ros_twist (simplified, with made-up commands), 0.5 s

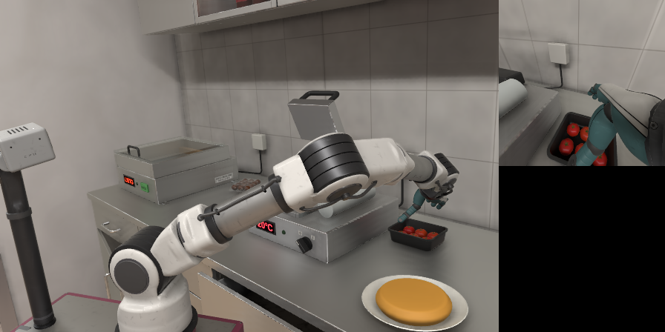R 820 -603 83, 25 45 -86, 89 -45 3, 96, tips 15 -36 107, 21 129 108, 4 129 110, -12 129 106. Camera -382 -629 551, 89 38 -25, 37 -92 -9

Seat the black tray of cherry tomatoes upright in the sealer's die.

twist: {linear: {x: -0.008, y: -0.006, z: -0.081}, angular: {x: 0.00, y: 0.00, z: -0.02}}
gripper: {position: 0.096}
thumb: {thumb_x: 0.000, thumb_y: 0.011, thumb_z: 0.007}
index: {index_x: 0.000, index_y: -0.008, index_z: 0.006}
middle: {middle_x: 0.000, middle_y: -0.007, middle_z: 0.006}
ring: {ring_x: 0.000, ring_y: -0.008, ring_z: 0.008}
